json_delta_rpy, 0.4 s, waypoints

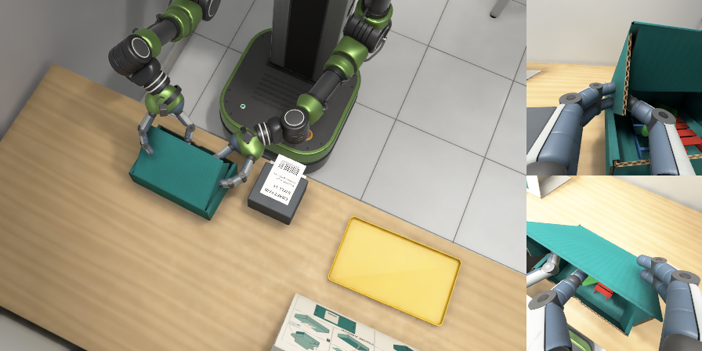R 636 -89 145, 67 32 -67, 54 -83 14, 70, tips 0 -45 146, 12 39 147, -12 44 146. L 642 58 92, 99 -15 -6, -15 -99 -1, 0, tips 0 9 143, 12 -5 144, -12 -6 144. Base. Camera 1026 327 1489, -30 -12 -95, -43 90 2

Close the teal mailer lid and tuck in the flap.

{"right": {"position": {"x": -24.3, "y": 7.3, "z": 11.7}, "rotation": {"roll": -6.4, "pitch": -6.5, "yaw": 7.3}, "grip": 0.43, "thumb": {"thumb_x": 0.0, "thumb_y": 9.9, "thumb_z": -0.4}, "index": {"index_x": 0.0, "index_y": -5.4, "index_z": -0.5}, "middle": {"middle_x": 0.0, "middle_y": -9.7, "middle_z": -0.1}}, "left": {"position": {"x": -0.9, "y": 0.2, "z": -0.6}, "rotation": {"roll": 0.2, "pitch": 0.2, "yaw": -0.2}, "thumb": {"thumb_x": 0.0, "thumb_y": -17.7, "thumb_z": -9.6}, "index": {"index_x": 0.0, "index_y": 21.2, "index_z": -11.4}, "middle": {"middle_x": 0.0, "middle_y": 6.9, "middle_z": -3.6}}, "base": {"forward": -0.1, "left": 0.1, "turn_left": 0.0}}
